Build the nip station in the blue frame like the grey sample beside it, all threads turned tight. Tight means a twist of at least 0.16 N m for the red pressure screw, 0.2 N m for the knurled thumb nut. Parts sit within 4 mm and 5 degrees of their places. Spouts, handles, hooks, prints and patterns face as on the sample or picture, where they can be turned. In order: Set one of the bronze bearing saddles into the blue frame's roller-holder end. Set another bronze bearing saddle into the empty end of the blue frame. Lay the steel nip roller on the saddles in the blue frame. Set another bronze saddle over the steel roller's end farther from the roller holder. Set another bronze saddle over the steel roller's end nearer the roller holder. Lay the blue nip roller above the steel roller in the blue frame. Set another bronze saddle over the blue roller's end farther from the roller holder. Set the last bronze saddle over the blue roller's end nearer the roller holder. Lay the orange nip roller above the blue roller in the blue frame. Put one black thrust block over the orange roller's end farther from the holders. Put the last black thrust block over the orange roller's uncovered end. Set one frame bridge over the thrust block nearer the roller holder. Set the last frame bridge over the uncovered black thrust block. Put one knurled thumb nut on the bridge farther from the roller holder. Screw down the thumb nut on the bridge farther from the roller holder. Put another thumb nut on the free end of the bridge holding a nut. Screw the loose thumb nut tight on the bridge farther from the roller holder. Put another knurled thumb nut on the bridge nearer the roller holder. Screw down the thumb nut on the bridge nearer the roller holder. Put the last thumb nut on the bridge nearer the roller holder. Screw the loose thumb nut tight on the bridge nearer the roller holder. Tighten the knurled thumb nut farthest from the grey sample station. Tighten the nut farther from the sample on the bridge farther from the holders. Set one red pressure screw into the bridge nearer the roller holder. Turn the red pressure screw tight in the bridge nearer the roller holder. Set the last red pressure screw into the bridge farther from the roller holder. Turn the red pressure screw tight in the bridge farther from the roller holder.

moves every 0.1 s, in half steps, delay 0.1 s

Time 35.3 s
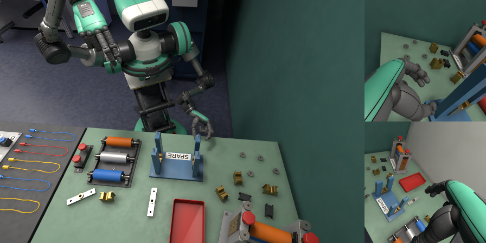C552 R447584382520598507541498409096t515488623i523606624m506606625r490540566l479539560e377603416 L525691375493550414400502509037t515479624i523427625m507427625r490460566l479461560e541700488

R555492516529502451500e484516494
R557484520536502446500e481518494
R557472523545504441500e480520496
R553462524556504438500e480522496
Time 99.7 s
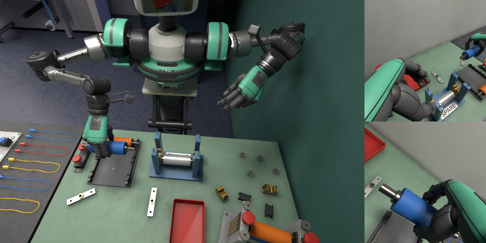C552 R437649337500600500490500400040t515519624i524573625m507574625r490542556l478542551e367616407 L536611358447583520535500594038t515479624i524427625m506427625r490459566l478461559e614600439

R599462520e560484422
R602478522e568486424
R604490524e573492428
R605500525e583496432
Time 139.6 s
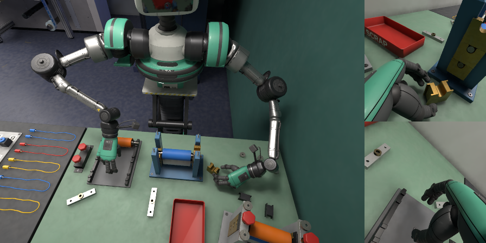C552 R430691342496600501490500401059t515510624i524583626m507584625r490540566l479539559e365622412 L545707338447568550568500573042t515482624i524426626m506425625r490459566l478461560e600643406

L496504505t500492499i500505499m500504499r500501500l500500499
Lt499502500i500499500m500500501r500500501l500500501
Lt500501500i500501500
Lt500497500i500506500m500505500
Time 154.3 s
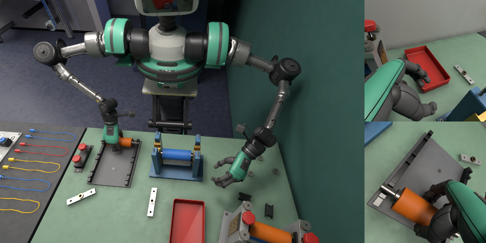C552 R424707378502596527490527404040t515520624i523575625m507575625r490540560l479540554e359621432 L535674323438577514522500598038t515480625i524427625m506426625r490460566l479461559e610626413

R500486497
R501474498
R503460497501500498500r500501499l500501499
R504452495501502498500
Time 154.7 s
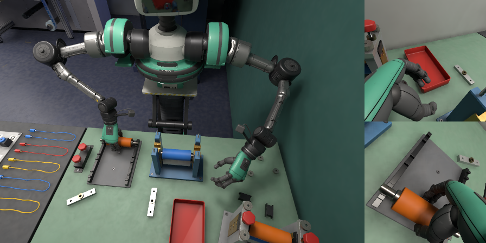C552 R423705377502596527490527404040t515521624i523575625m506575625r490541558l478541552e359620433 L534674322438577514522500598038t515480625i524427625m506426625r490460566l479461559e610626413

R508446488501504496500
R511448481502504494500r499501499l500500499
R512450476502504494500
R514450475501506493500
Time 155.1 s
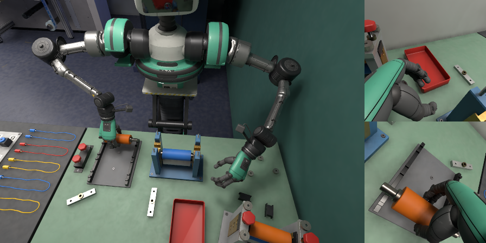C552 R425695375506596528489529405040t515521624i523575625m506575625r490541557l478542551e359618433 L535674323438577514522500598038t515480625i524427625m506426625r490460566l479461559e610626413

R516438469502508489500
R521422460503510487500
R525410453503512487500e504482464
R528406450503512484500
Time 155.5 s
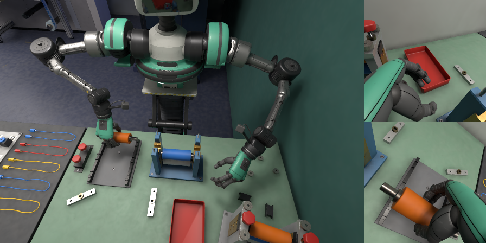C552 R429682368515594529486531406040t515521624i523575625m506576625r490542556l478542551e359616430 L534674323438577514522500598038t515480625i524427625m506426625r490460566l479461559e610626413

R528406450503512484500
R531408452503512484500
R535408453500512487500
R539410455499510489500
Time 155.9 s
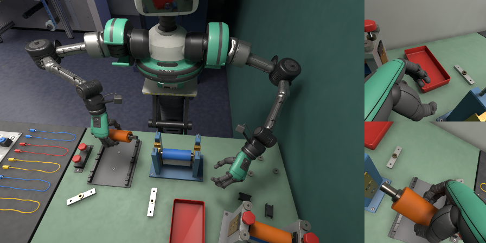C552 R435662358528591530481536408039t515521624i523575625m506576625r490542556l478542551e361613421 L535674322438577514522500598038t515480625i524427625m506426625r490460566l479461559e610626413

R549414458498506490500
R561418460498502493500e531472434
R574428466494498500500
R588442475492494506500
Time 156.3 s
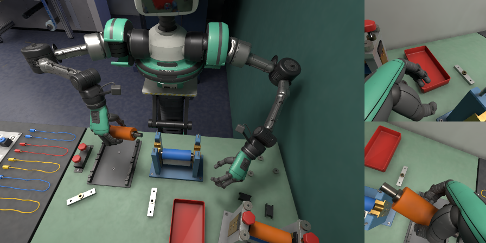C552 R446644348536589528480536409039t515521624i523575625m506576625r490542556l478542551e367608407 L534674322438577514522500598038t515480625i524427625m506426625r490460566l479461559e610626413

R600462488488486514500
R608482501485482521500
R608502509482480524500e584470427
R606520515480482523500e593474435
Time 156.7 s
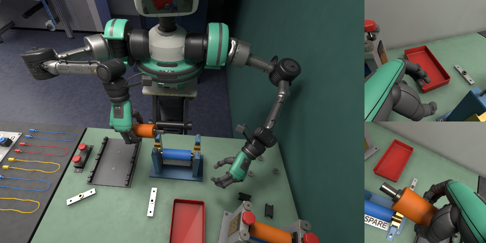C552 R467636345525594523485527405039t515521624i523575625m506576625r490542556l478542551e382602389 L535674322438577514522500598038t515480625i524427625m506426625r490460566l479461559e610626413

R596540517480486520500e588482447
R585560518479490519500
R565576517480496514500
R549586516482500511500
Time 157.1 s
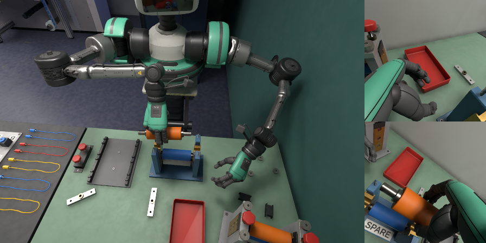C552 R487645347506599511492511401039t515521624i523575625m506576625r490542556l478542551e402598377 L535674322438577514522500598038t515480625i524427625m506426625r490460566l479461559e609626413

R535586514486502507500
R523576510490502505500e541524486
R510554506
R503530503
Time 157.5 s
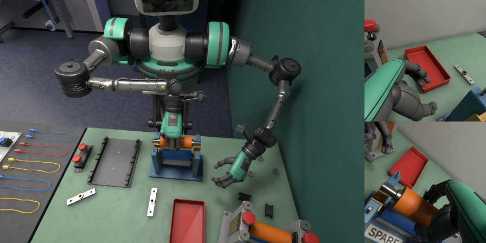C552 R496664349500600501491501400040t515521624i523575625m506575625r490542556l478542551e414604372 L535674322438577514522500598038t515480625i524427625m506426625r490460566l479461559e610626413

R499510502
hold
hold
hold
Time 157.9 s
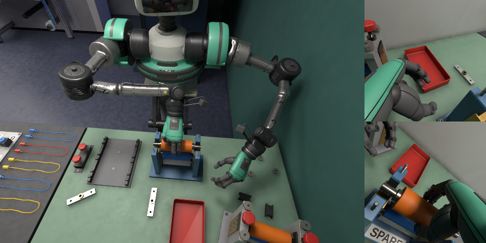C552 R496669350500600501491501400040t515521624i523575625m506575625r490542556l478542551e415606371 L535674322438577514522500598038t515480625i524427625m506426625r490460566l479461559e610626413

hold
hold
hold
R500494500
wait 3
R499496502499500502500t502533490i499483497m499482494r500501499
R500500500499500504500
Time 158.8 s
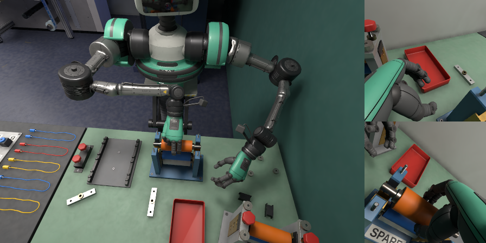C552 R496669349500600501491501400040t515521624i523575625m506575625r490542556l478542551e415606371 L535674322438577514522500598038t515480625i524427625m506426625r490460566l479461559e610626413

R500504500500500506500
R502506501
R500506500
R500506500
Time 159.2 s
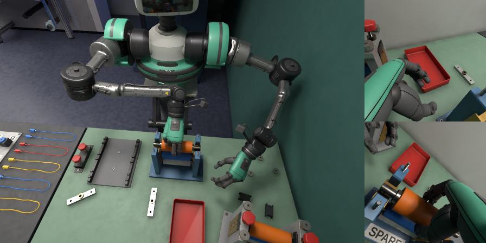C552 R496670349497600501491500400040t514520624i523575625m505575625r490543556l478542551e417606371 L535674322438577514522500598038t515480625i524427625m506426625r490460566l479461559e610626413

R499506502
R499508502
R499508502
R502506501
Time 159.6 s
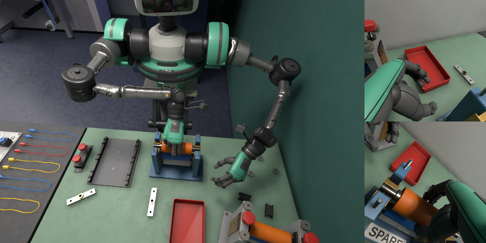C552 R496673349497600501491500400039t514520624i523575625m505575625r490543556l478542551e417608371 L535674322438577514522500598038t515480625i524427625m506426625r490460566l479461559e610626413

R502506501
R500508503
R499508502
R499504502
